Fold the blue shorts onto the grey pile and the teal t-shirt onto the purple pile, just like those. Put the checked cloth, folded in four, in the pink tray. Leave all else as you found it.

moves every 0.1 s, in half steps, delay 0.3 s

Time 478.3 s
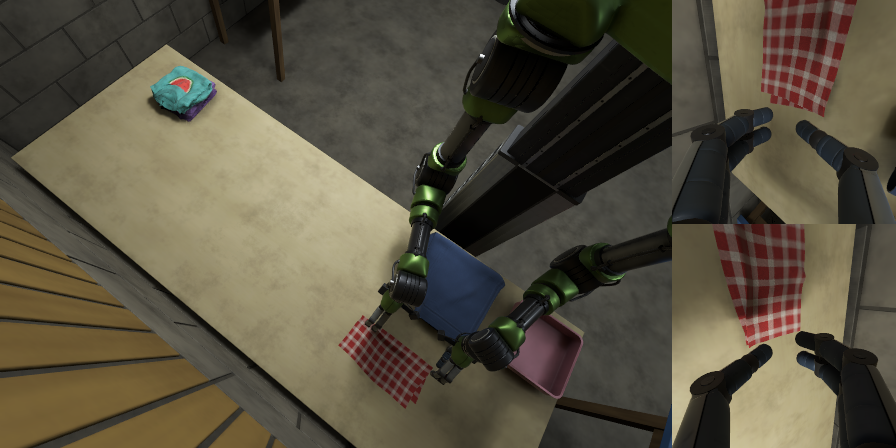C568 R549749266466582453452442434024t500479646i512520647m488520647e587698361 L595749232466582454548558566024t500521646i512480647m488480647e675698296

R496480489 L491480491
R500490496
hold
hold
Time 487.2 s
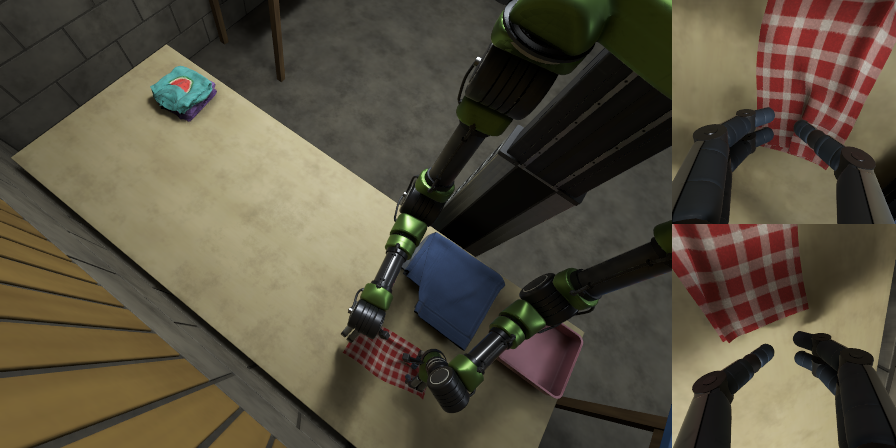C568 R534763262480594472438466429020t500481646i512518647m488518647e575697341 L579764232488597479535524591020t500519646i512482646m488482646e650696278

L502498501500500500500
hold
B500500501
B504499511
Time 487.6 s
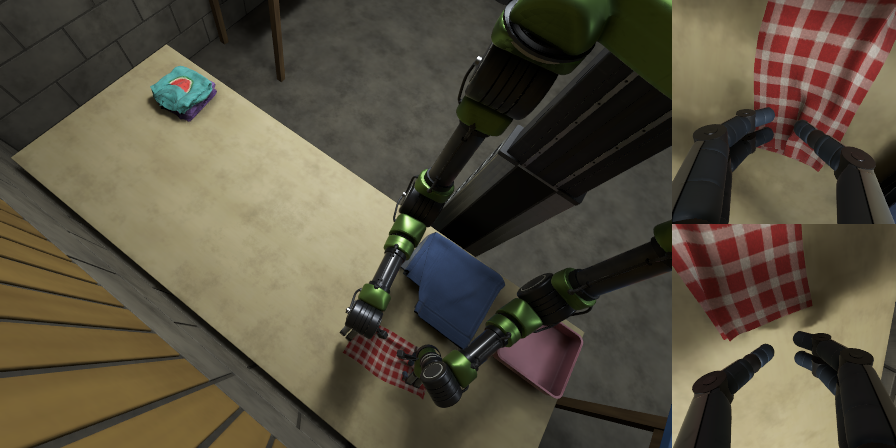C568 R534763262480594473438467429020t500481646i512518647m488518647e575697340 L578763233489597479534523591020t500519646i512482646m488482646e649696278

B510498526
B514497537
B513497535
B508498522
hold
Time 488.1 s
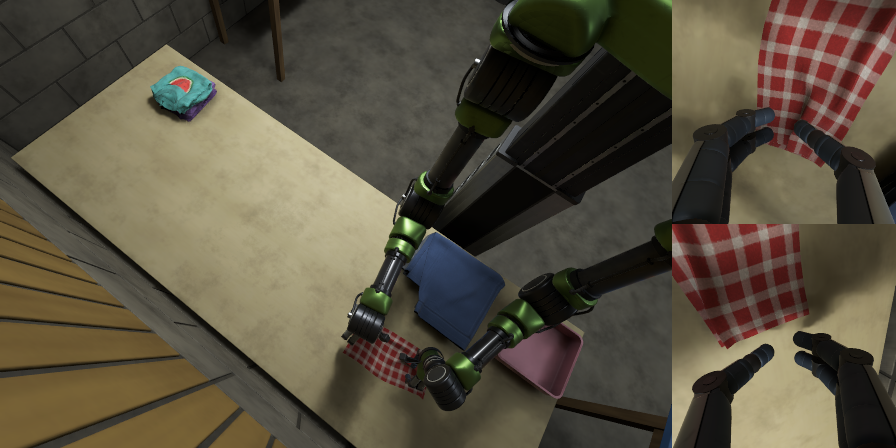C568 R536763255481594472441466426020t500481646i512518647m488518647e573697333 L582763229490597478529523593020t500519646i512482646m488482646e651696276

hold
hold
hold
hold
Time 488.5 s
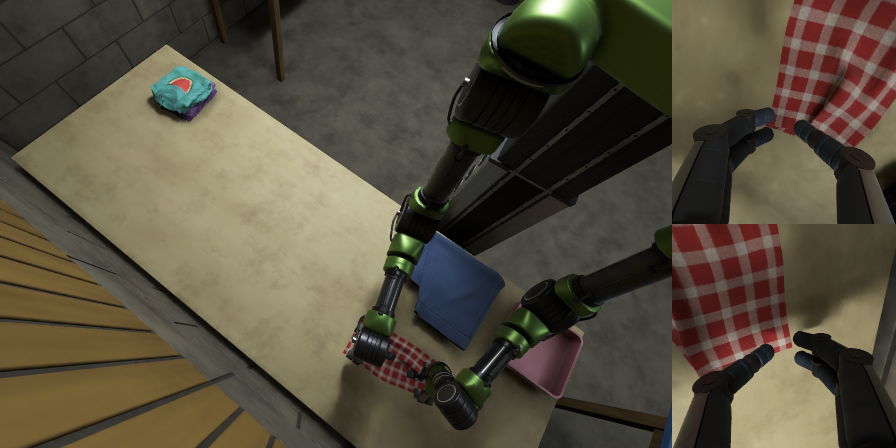C568 R538764247483594472445467423020t500481646i512518647m488518647e572697330 L586763222492597479524523594020t500519646i512482646m488482646e652696275

hold
hold
hold
hold
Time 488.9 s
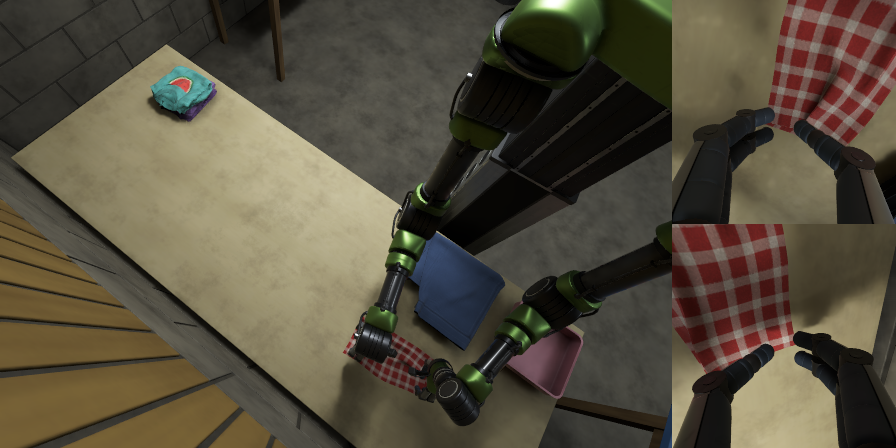C568 R539763248483594471445467423020t500481646i512518647m488518647e572697330 L586763223492597478524523594020t500519646i512482646m488482646e652696275

R502502501504498497500 L502502501503502499500
R499508497509498495500 L503510499506504496500
R496518494518496491500 L503518495511506494500
R497522492523494489500 L503524493514508493500
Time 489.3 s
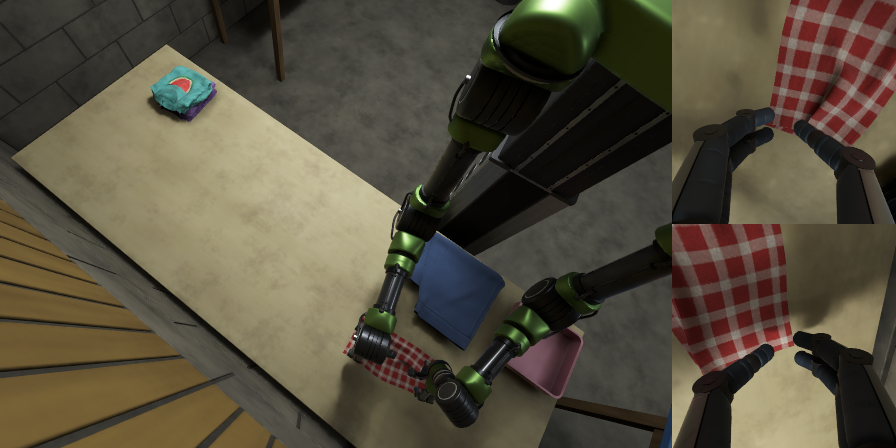C568 R539763248483594472445467423020t500481646i512518647m488518647e572697329 L586763223492597478524523594020t500519646i512482646m488482646e652696275

R499526493527494486500 L503526493517510492500
R499526493527494486500 L505526494519510491500
R500526496525494485500 L504526495519510491500
R499524497524494487500 L506526496517508492500
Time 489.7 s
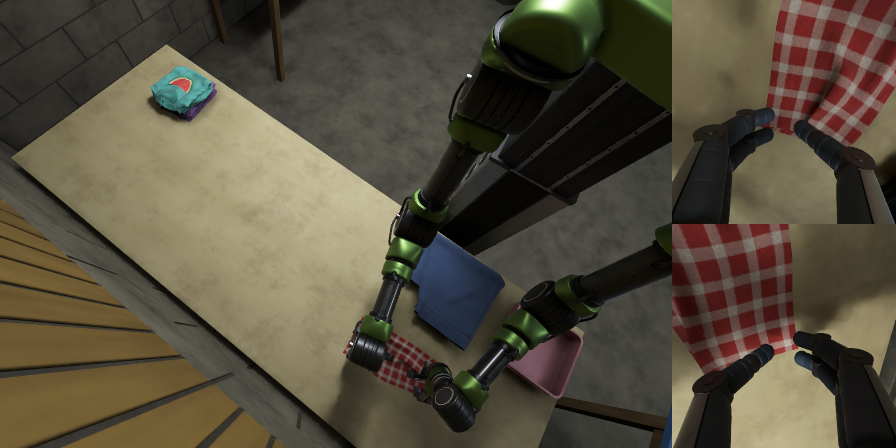C568 R538767247489598481446478419020t500481646i512518647m488518647e567693320 L586767222494599485529516594020t500519646i512482646m488482646e647693270

R500522500518496491500 L504524497511504494500
R500516500511498494500 L503518499508502497500
R502510501 L502510501505500498500
hold
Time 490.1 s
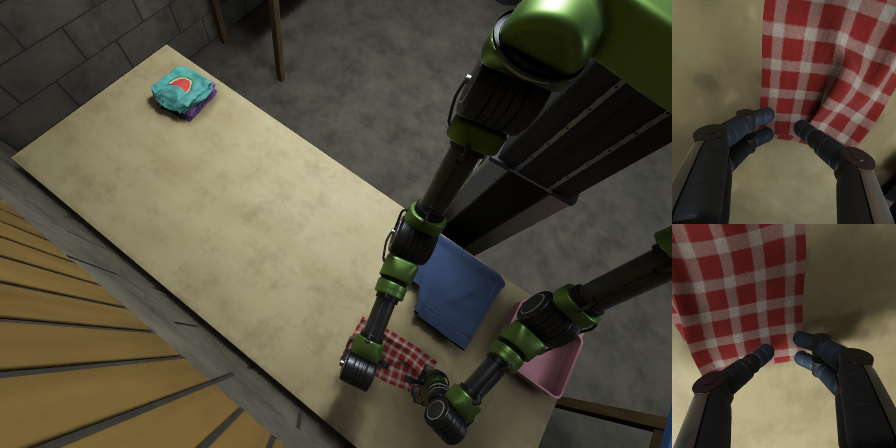C568 R538772246498600496448496415020t500481646i512518647m488518647e562686307 L587772221499600497535504594020t500519646i512482646m488482646e641689263

L503500504
Ri500501500m500501500
hold
Rt500502500i500498500m500498500 Lt500498500i500501500m500501500
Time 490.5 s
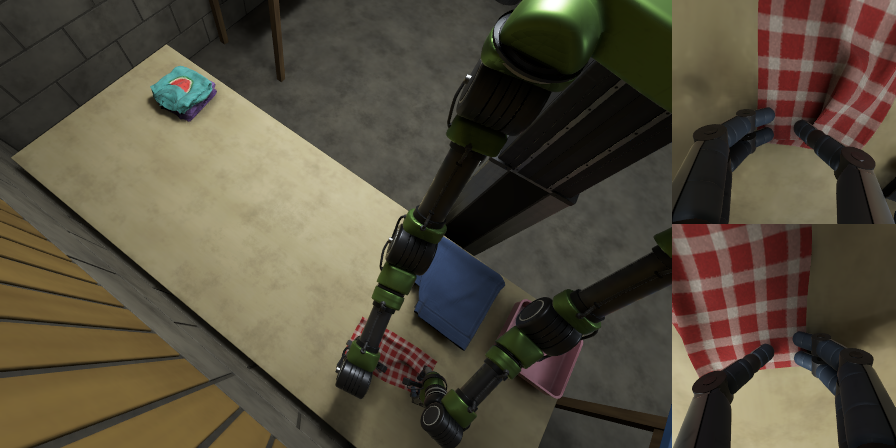C568 R538774246499600500448500415020t500481646i512518647m488518647e561684304 L587774221500600500535500594020t500519646i512482646m488482646e640687261

Rt500505500i500495500m500495500 Lt500494500i500505500m500505500
hold
Rt500505500i500495500m500494500 Lt500494500i500505500m500505500
Rt500505500i500495500m500495500 Lt500494500i500505500m500505500
Rt500505500i500495500m500495500 Lt500494500i500505500m500505500
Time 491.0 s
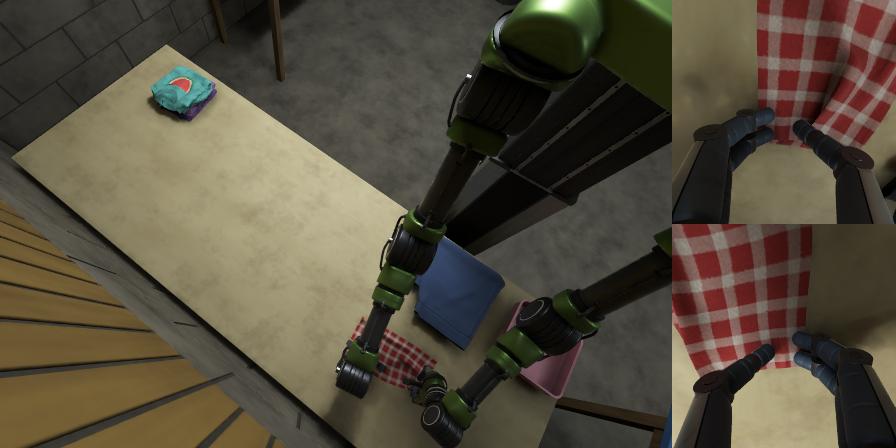C568 R538774246500600500448500415014t500484646i512515647m488515647e561684304 L587774221500600500535500594014t500516646i512484646m488484646e640687261

Rt500505500i500494500m500494500 L500502500t500494499i500505500m500505500
Rt500506500i500494500m500494500 L500502500t500493499i500505500m500505500
Rt500506499i500493499m500494499 Lt500493499i500505500m500505500
Rt500502499i500493499m500493499 Lt500498499i500505500m500505500
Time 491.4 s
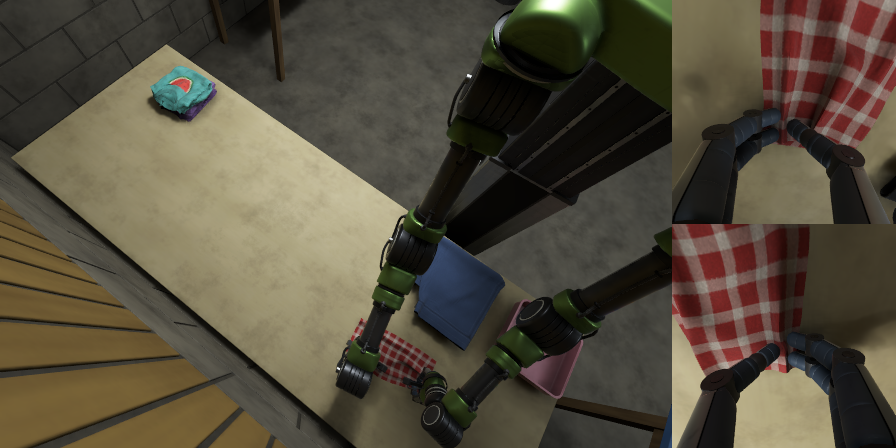C568 R538773246500600500448500415005t500488646i512511647m488510647e561684304 L588773222500600500535500594004t500510646i512490647m488490647e640687261

Ri500493499m500493499 Li500506500m500506500
Rt500504498i500497498m500496498 Li500507500m500506500
Rt500514494i500491495m500490495 Lt500498499i500507499m500506499
Rt500523488i500485491m500484491 Lt500489496i500506497m500506497
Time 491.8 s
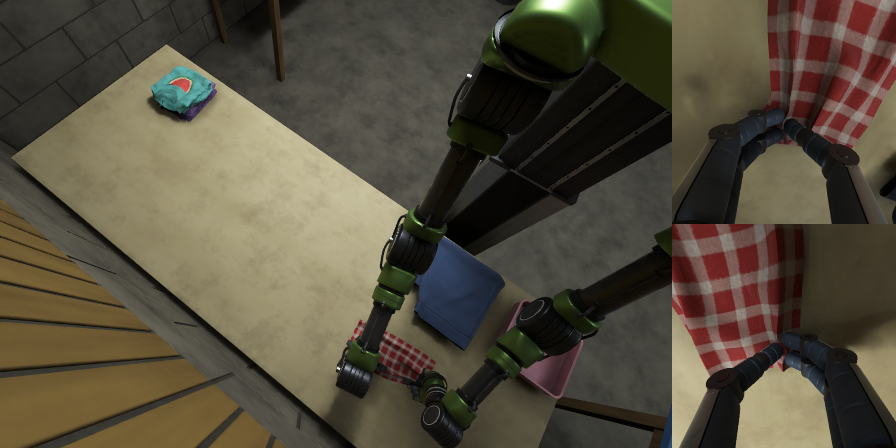C568 R538773246500600500448499415000t500490646i512506648m488506648e561684304 L587773221500600500535500594000t500509647i512493647m488493647e640687261

Rt500526485i500482490m500480489 Lt500480490i500512493m500513493
Rm500481490 Lt500472484i500518489m500519489
Rt500523487 Li500519490
hold
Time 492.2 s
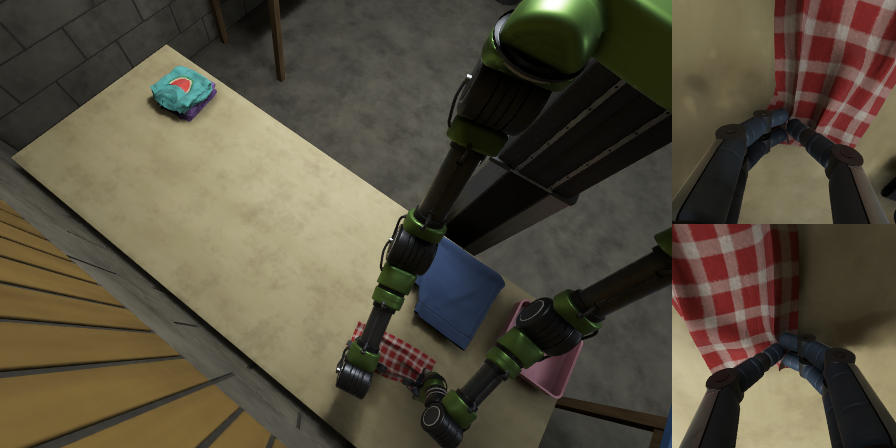C568 R538773246500600500448500415000t500493645i512504646m488505647e561684304 L587773221500600500535500594000t500510647i512496647m488496647e640687261

hold
Li500517491
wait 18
R500498504495500502500 L503496504495502502500
R501492507490498506500 L503490504489504504500
R504484511484498510500 L504482506481506507500
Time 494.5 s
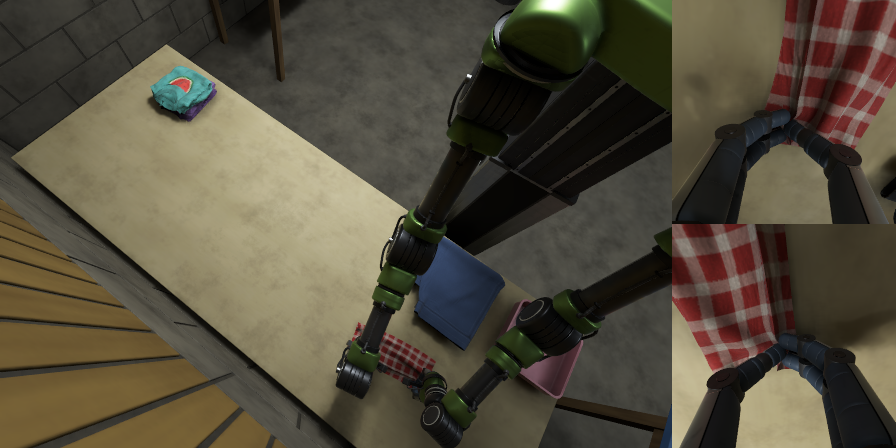C568 R538773246500600500448500415000t500494644i512504646m488504646e561684304 L587774221500600500535500594000t500508645i512497646m488497647e640687261

R506476511478496514500 L506474507475506510500
R508470515473498514500 L510470511473506511500
R510466520473498516500 L512466512472506513500
R511464523473500516500 L513464515472508513500
